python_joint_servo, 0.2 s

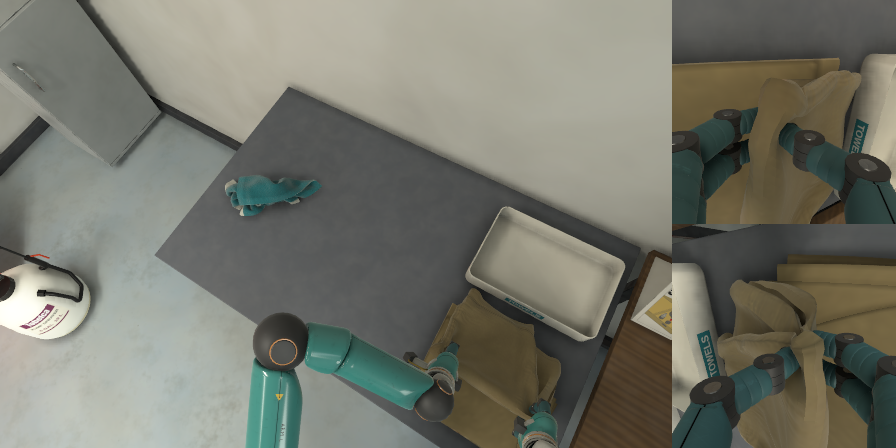R joints 128 64 -94 126 71 -74 -85, 513 -112 122, 50 -1 -87, -87 1 -50, 3, tips 0 4 143, 12 23 145, -12 25 146. L joints 143 58 -112 123 -105 62 99, 517 94 120, 49 0 -87, 87 1 49, 4, tips 0 3 143, 12 -17 145, -12 -18 144. Torso joints 392. Base. Camera 347 166 1170, 28 29 -92, 54 -84 -10
right.servo_j([2.230, 1.118, -1.636, 2.192, 1.239, -1.299, -1.485])
right.gripper.move(0.003)
right.move_thumb(0.000, 0.004, 0.143)
right.move_index(0.012, 0.023, 0.145)
right.move_middle(-0.012, 0.025, 0.146)
left.servo_j([2.497, 1.012, -1.954, 2.148, -1.829, 1.079, 1.736])
left.gripper.move(0.004)
left.move_thumb(0.000, 0.003, 0.143)
left.move_index(0.012, -0.017, 0.145)
left.move_middle(-0.012, -0.018, 0.144)
torso.move(0.392)
base.move(0.000, 0.000, 0.000)

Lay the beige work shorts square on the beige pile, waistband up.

right.servo_j([2.218, 1.117, -1.642, 2.244, 1.209, -1.311, -1.431])
right.gripper.move(0.000)
right.move_thumb(0.000, 0.027, 0.126)
right.move_index(0.012, 0.003, 0.138)
right.move_middle(-0.012, 0.003, 0.139)
left.servo_j([2.503, 1.006, -1.974, 2.200, -1.864, 1.077, 1.802])
left.gripper.move(0.000)
left.move_thumb(0.000, -0.022, 0.126)
left.move_index(0.012, 0.003, 0.137)
left.move_middle(-0.012, -0.001, 0.138)
